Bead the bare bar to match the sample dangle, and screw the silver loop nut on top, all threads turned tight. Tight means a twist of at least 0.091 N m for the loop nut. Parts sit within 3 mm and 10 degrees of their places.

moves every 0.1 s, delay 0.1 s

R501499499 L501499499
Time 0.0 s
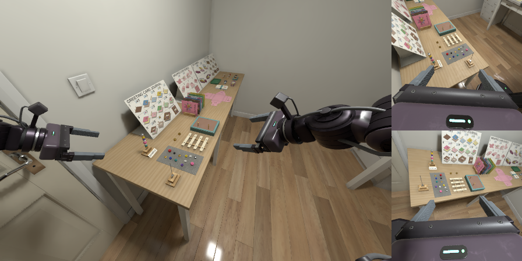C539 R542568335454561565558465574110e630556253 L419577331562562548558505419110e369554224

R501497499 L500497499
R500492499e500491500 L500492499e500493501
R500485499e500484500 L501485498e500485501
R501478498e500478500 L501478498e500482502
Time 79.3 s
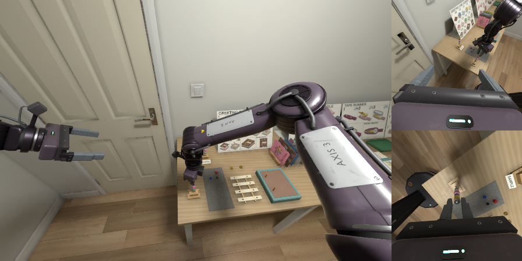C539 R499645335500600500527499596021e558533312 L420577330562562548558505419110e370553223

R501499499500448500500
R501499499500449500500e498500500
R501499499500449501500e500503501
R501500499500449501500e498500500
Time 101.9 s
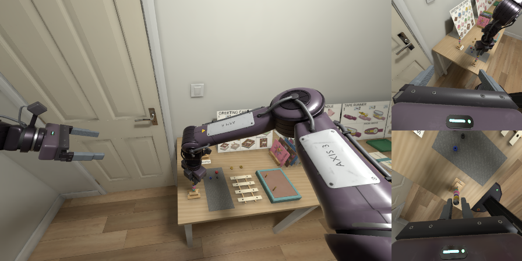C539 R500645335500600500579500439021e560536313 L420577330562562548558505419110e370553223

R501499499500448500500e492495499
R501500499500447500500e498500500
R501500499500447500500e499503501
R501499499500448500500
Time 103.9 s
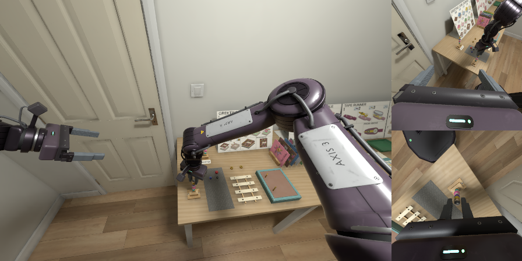C539 R500645335500600500411500546021e556531312 L420577330562562548558505419110e370553223

hold
hold
hold
hold
hold
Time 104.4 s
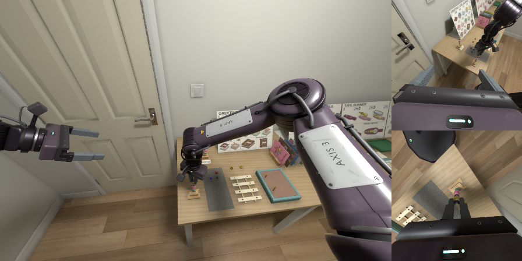C539 R500645335500600500411500546013e556531312 L420577330562562548558505419110e370553223

hold
R501500499500504501500
R501500499500512501500
R501500499500524500500
R501500499500539500500
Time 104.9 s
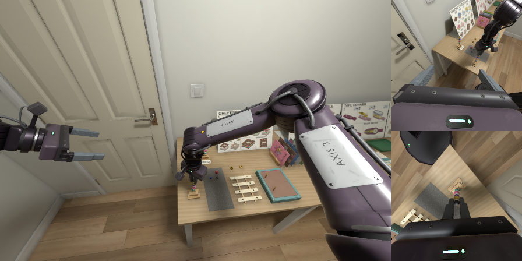C539 R500645335500600500419500558013e557531312 L420577330562562548558505419110e370553223

R501500499500548500500
R501500500500551500500
R502500500500551500500
R502500499501552500500
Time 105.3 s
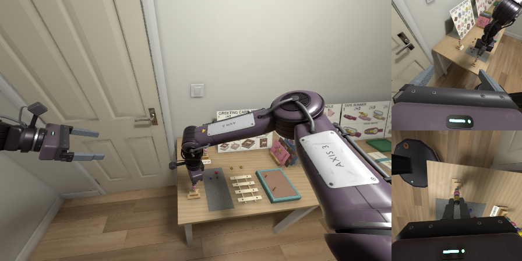C539 R499645335500600500478500598013e560537313 L420577330562562548558505419110e370553223

R501500499501552500500
R501500499500551500500
R502500500500551500500
R502500499500551499500
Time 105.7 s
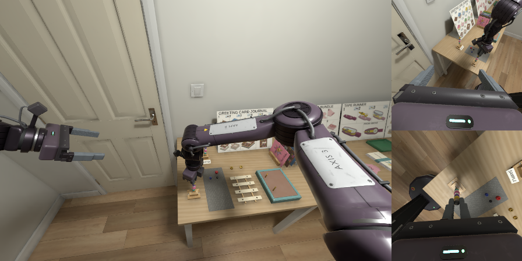C539 R499645335500600500562500578013e565546314 L420577330562562548558505419110e370553223

R502500499500552499500e500510501
R502500499500552499500e498502501
R502500499500551499500e496501500 Le500503504
R501500499500551499500e497499501
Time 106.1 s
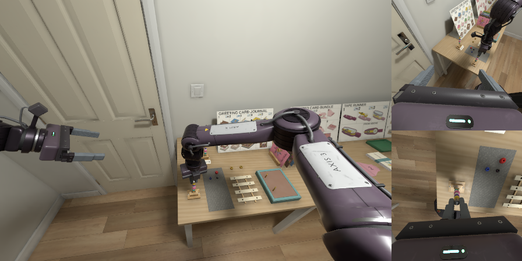C539 R500646335500600500598500520013e565549314 L420578330562562548558505419110e370553223

R501500499500551499500e497501500 Le500505505
R502500499500551499500e495498500
R502500499500552499500
R502500498500552500500e497502500
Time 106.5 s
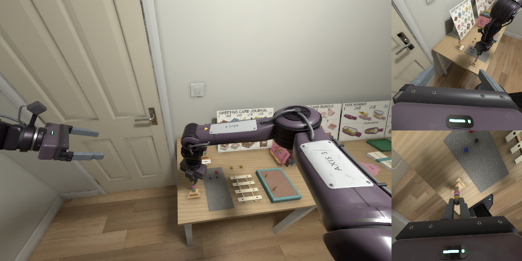C539 R500644335500600500584500445013e565547314 L420576330562562548558505419110e370553223

R501500498500552500500e498499501
R501500498500551500500e496498500 Le500501503
R501500499500552500500e496501500
R501500499499552500500e497502500
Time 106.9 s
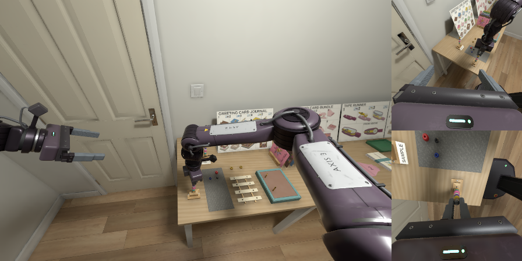C539 R499645335500600500519500402013e565548315 L420577330562562548558505419110e370552223

R501500499499552500500e497503500
R501500499500552500500e497504500
R501499499500552500500e500501501
R502499499500552500500 Le500500503
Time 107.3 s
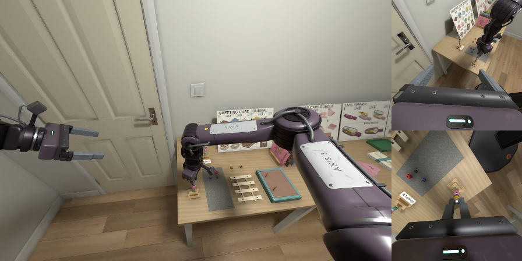C539 R499645335500600500444500417013e565548314 L420577330562562548558505419110e370553223

R501499499500552500500e502510501
R501499499500552500500
R501499499500541500500
R501499499500520501500
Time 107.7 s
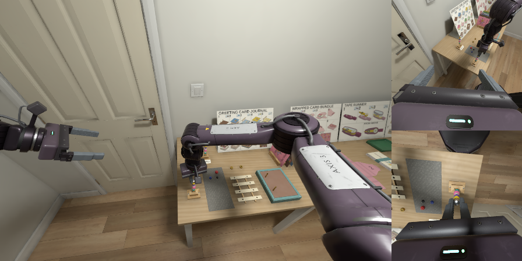C539 R499645335500600500402500480013e566552314 L420577330562562548558505419110e370553223

hold
hold
R501499499500500500511
hold
hold
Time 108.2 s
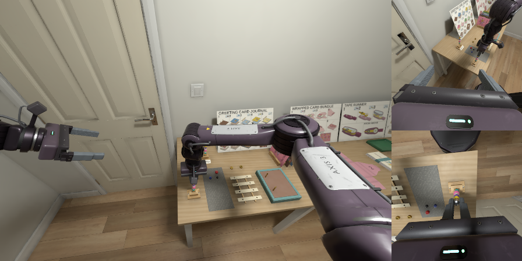C539 R499645335500600500401499489013e567553314 L420577330562562548558505419110e370553223

hold
hold
hold
R502499499500500500536
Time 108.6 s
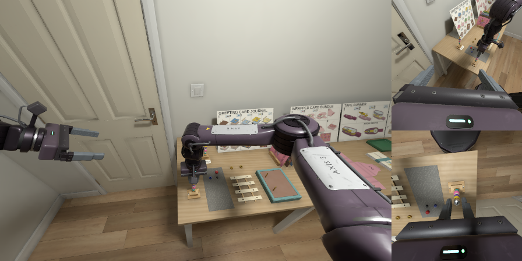C539 R499645335500600500401499489024e567553314 L420577330562562548558505419110e370553223

R502492499500497500500e497488500
R501484499500493500500e497478500 Le500502504
R503478498502490500500e502479499
R506475498504487501500e510486497
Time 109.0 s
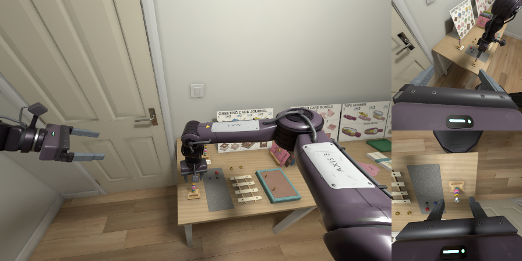C539 R500641335500600500402500482060e566548314 L420577330562562548558505419110e370553223

R507479500507487502500e515491497 Le500503504
R509487500509488502500
R509491500511488502500
R509492499512488503500
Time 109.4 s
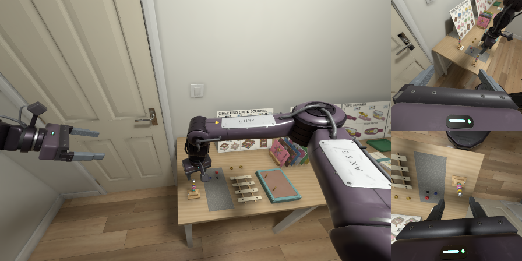C539 R503633335496599512407501463060e573543313 L420577330562562548558505419110e370553223

R510491499512488503500
R510491499511488503500
R510491500511489503500
R510491500512489503500
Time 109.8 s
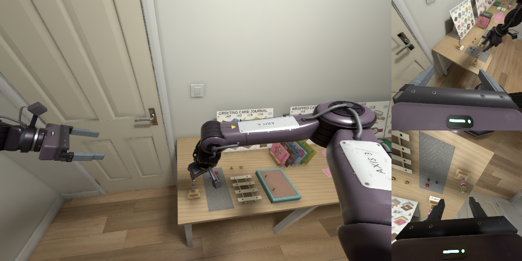C539 R506629335488595528415505447060e583541309 L420577330562562548558505419110e370553223

R509491499512488503500
R509491498511488503500
R510491498511489502500
R509491499511489502500e526501483
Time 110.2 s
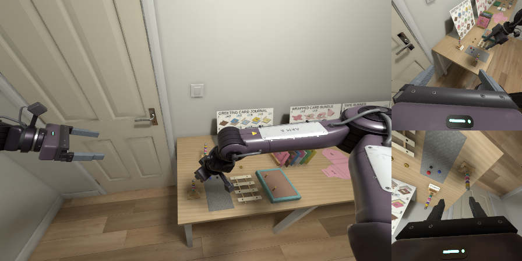C539 R510626335478589541426512434060e595541304 L420577330562562548558505419110e370553223

R507492499509491503500e521501485
R506495499507493502500
R503497499
hold
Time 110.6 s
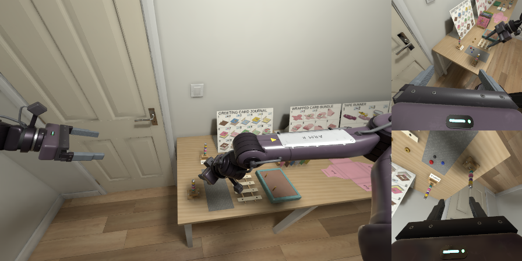C539 R512623335470582549434519427060e604542297 L419577330562562548558505419110e370553224

hold
hold
hold
hold
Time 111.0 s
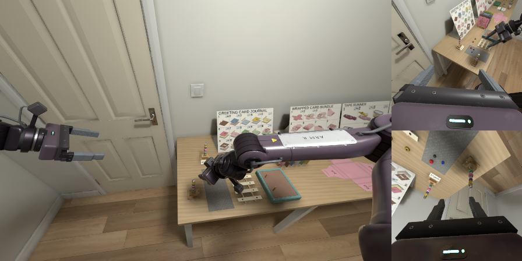C539 R512623335470582549434519427060e605542296 L420577330562562548558505419110e370553224

hold
hold
hold
hold
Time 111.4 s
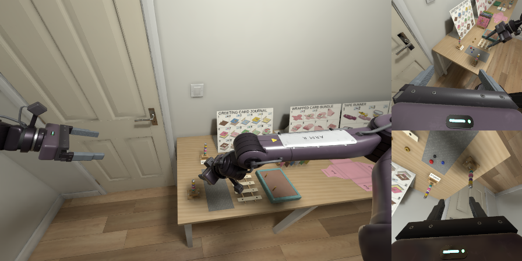C539 R512623335470582548434519427060e605542297 L419577330562562548558505419110e370553223

hold
hold
hold
hold
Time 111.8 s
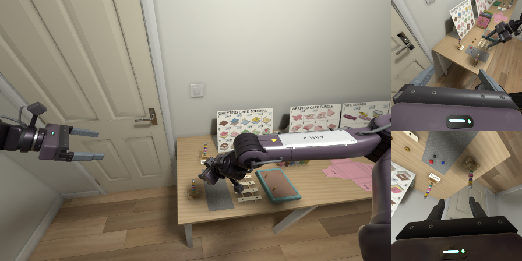C539 R512623335470582548434519427060e605542297 L420577330562562548558505419110e370553223

done
